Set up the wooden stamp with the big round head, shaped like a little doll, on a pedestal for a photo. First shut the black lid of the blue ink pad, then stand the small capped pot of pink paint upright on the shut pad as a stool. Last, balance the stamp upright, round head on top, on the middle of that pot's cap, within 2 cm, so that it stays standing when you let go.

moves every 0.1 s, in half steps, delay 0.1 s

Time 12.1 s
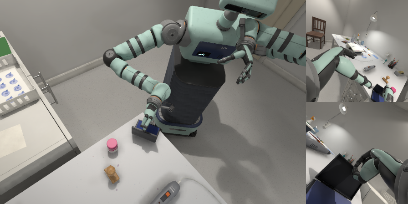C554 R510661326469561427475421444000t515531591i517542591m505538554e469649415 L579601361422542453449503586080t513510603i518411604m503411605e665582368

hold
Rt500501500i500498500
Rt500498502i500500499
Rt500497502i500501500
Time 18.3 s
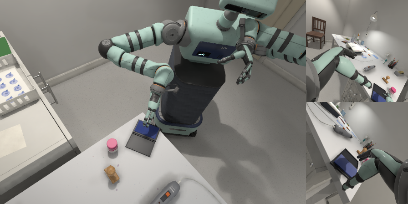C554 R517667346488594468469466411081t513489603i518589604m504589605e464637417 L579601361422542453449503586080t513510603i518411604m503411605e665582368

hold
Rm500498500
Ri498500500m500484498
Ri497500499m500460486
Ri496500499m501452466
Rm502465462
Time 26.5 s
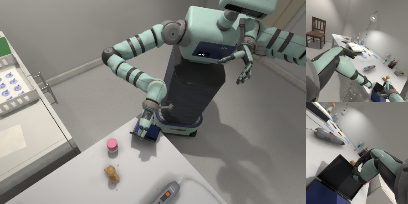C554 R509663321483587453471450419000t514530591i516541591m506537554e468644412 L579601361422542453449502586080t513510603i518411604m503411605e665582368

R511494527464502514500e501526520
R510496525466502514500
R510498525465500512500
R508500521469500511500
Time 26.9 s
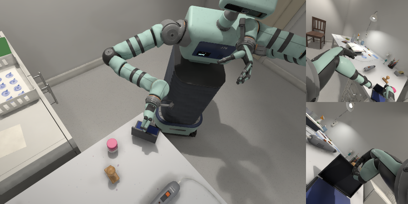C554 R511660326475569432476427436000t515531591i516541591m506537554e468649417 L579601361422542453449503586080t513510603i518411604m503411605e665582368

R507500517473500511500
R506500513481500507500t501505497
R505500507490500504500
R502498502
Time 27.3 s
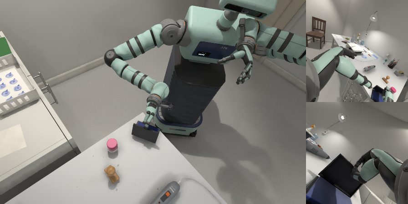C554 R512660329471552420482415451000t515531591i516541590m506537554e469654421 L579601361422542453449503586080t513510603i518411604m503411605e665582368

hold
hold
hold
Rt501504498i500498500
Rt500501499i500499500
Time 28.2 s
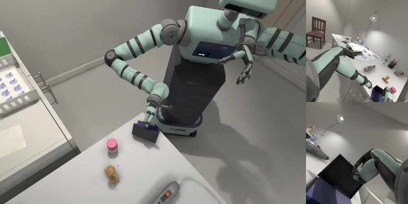C554 R512661329470551419483414452000t515530591i516542591m506537554e469654421 L579601361422542453449503586080t513510603i518411604m503411605e665582368

Rt500494500i499508501m500500501
Rt499492501i498512501m500499504
Rt499495500m500500505
Rt500499499m500500505
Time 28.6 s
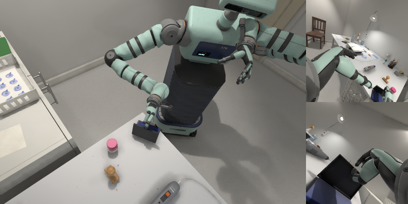C554 R512660329470551419483414452006t515524591i516549591m506537555e469654421 L579601361422542453449503586080t513510603i518411604m503411605e665582368

R500498502502500500500t500501499m500500504
R500498500513500496500m500500503
R500498498525500492500e496482487
R502498498531498489500
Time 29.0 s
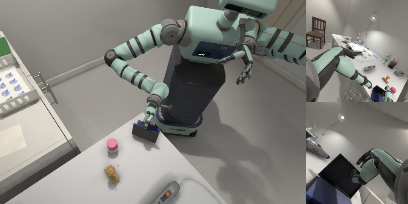C554 R512661329471555422481417448010t514523591i514555592m506536561e469654421 L579601361422542453449503586080t513510603i518411604m503411605e665582368

R501498496533498488500
R499498496533500488500
R499500496533500488500
R499500496533498488500e499472480
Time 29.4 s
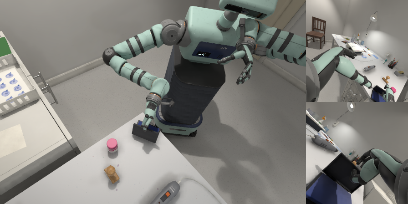C554 R512662328477574437475433430010t514523591i514555592m506537562e468649418 L579601361422542453449503586080t513510603i518411604m503411605e665582368

R499500496533498488500
R499500496533498490500
R502500500527498491500
R506498511506500497500
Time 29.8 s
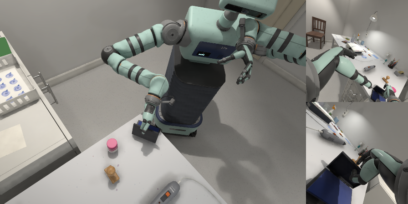C554 R512664328485589457471455416010t514523591i514555592m506537562e467644414 L579601361422542453449503586080t513510603i518411604m503411605e665582368

R508500523483500505500
R512506533469500511500
R512510536464500512500t500498500i500502500
R512512533462500513500e503536530
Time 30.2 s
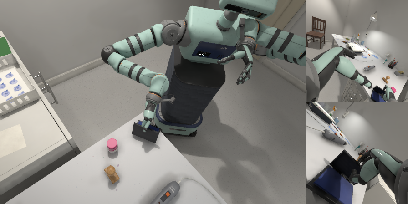C554 R513665332483585451473448419010t514523591i514555592m506537562e467646417 L579601361422542453449503586080t513510603i518411604m503411605e665582368

R510512525465500512500t500497500i500503500e504532524
R509508515477500508500t500497500e506524513
R505506507492500501500i500502500
R503508504512500496500t499497500i499503500
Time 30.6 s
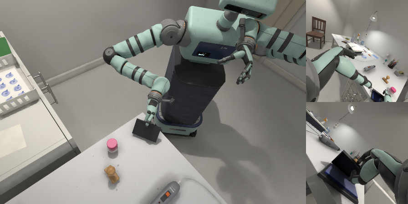C554 R515667336477570432477429434014t514521590i514558592m506537562e467652423 L579601361422542453449502586080t513510603i518411604m503411605e665582368

R500512500525500492500
R500514500531500491500t500498500
R502518502533500490500
R502516502533500488500e501484482
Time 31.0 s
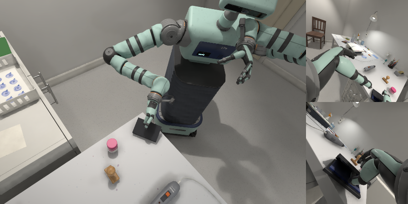C554 R515671336481580444474441424019t513518590i514561592m506537562e467652422 L579601361422542453449503586080t513510603i518411604m503411605e665582368

R503514504531500489500
R504510510521500492500
R504510513513500496500
R506508511510500498500
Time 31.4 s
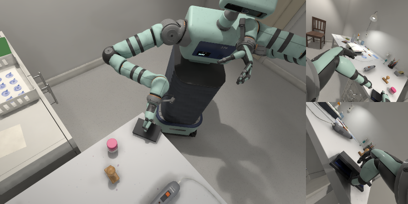C554 R515676338487592462470460413019t514518590i514561592m506537562e467649419 L579601361422542453449503586080t513510603i518411604m503411605e665582368

R506508509508500499500
R503506508
R503506508t500497502
R504502510500500500500i500499500
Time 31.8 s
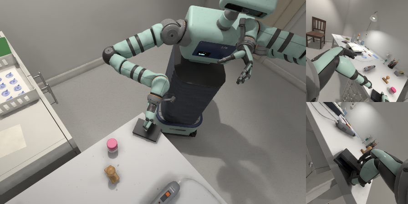C554 R516677340489594467470466411019t514518590i514562592m506537562e467649419 L579601361422542453449502586080t513510603i518411604m503411605e665582368

R504500513
R505486515
R507470515
R507458515t500501500
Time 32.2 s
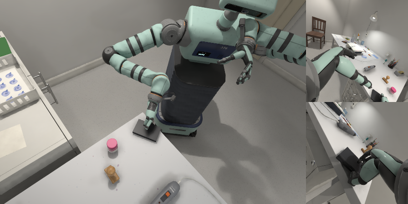C554 R516677342489594468470466411020t514517591i514561592m506537562e467649420 L579601361422542453449502586080t513510603i518411604m503411605e665582368

R506454513e494476489
R506460509e496476487
R503468506e499486492
R501480504e499496496
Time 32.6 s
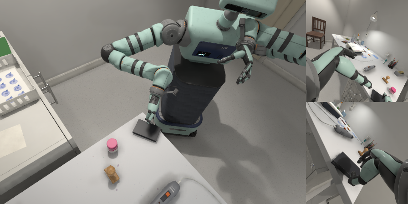C554 R518669345489594467470466411019t514517591i514561592m506537562e466644419 L579601361422542453449503586080t513510603i518411604m503411605e665582368

hold
hold
hold
hold
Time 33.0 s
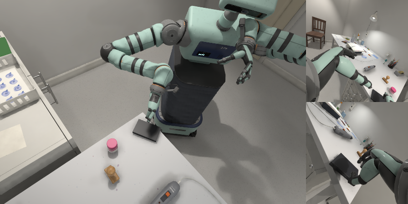C554 R517667345489594468470466411019t514518591i514561592m506537562e466644418 L579601361422542453449503586080t513510603i518411604m503411605e665582368

Rt500498503i500503504m499500504
Rt500491510i500512511m499501518
Rt500481513i501521513m498519536
Rt500477509i503523507m498546538
R502496502t500481503i504514502m499546525
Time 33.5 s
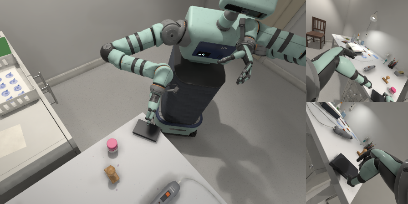C554 R517667345489594468470466411044t514505603i514579605m504544590e466644418 L579601361422542453449503586080t513510603i518411604m503411605e665582368

Rt499490500i504506499m500536508
Rt499495499i502502500m500517500
Rm500508499
R500496502500500498500t500503501i500494501m500498499
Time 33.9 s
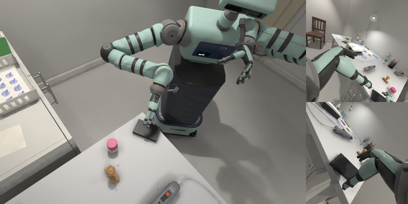C554 R518667345489594468470466411081t513490604i518589604m503588606e466644418 L579601361422542453449503586080t513510603i518411604m503411605e665582368

R491496497497504494500t500508501i500487501m500490500
R481494493494510489500i500488501m500488500
R468494491491514483500i500496500m500495500
R458492489488518478500t499504500i500498500m500495500
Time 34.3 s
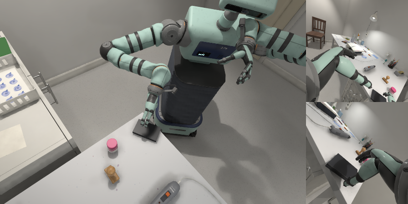C554 R514666344493594465463465414068t513498605i518577605m503579605e465643420 L579601361422542453449502586080t513510603i518411604m503411605e665582368

R451490488486520476500t499504500
R449490488486520476500t500501500i500501500m500499500
R454492489486520476500t500509501i500494500m500497500
R458492491486520476500t500501500i500499500m500499500e495502529
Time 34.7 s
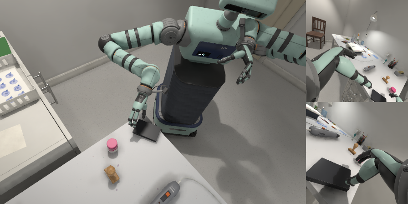C554 R504665340505590456445466424063t513501605i518577606m503576605e462640429 L579601361422542453449503586080t513510603i518411604m503411605e665582368

R458492493486522476500t500506500i500497500m500497500e498506525
R458492493486522476500t501514499i500492500m500495499
R458492493486520474500t500499500i500502500m500501500
R456492493486520476500
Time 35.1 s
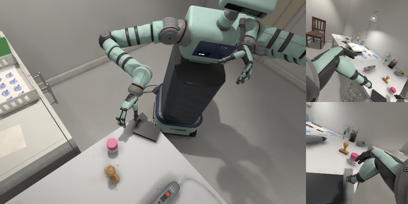C554 R495664338514583446427471438047t513511605i518570606m503572605e461641436 L579601361422542453449502586080t513510603i518411604m503411605e665582368

R458492493486522476500
R460490492486522476500t500496499
R463492494486520476500
R466494493486520476500
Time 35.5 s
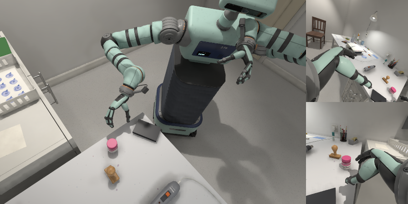C554 R485662335520573435414481453059t512504605i518576606m503575605e462646440 L579601361422542453449502586080t513510603i518411604m503411605e665582368

R470496493486520476500e510528498
R476496492486520478500
R477500486488518480500
R481504483491514483500
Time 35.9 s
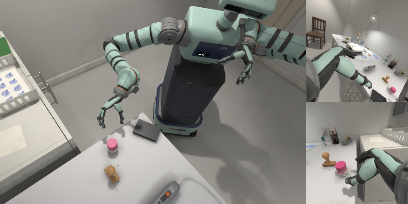C554 R479662333522562425406494467060t513503604i518576606m503575605e464652442 L579601361422542453449503586080t513510603i518411604m503411605e665583368

R490504488494510489500
R499502492497506494500
R503498495497504496500
R502498500
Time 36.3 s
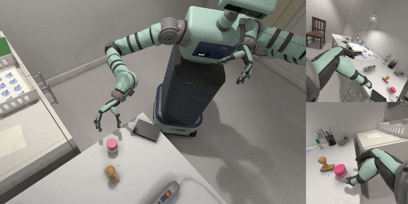C554 R476663330521558421403500474060t513503604i518576606m503575605e466657439 L579601361422542453449503586080t513510603i518411604m503411605e665582368

R502498502
hold
hold
R505508483
R511520466498500500500
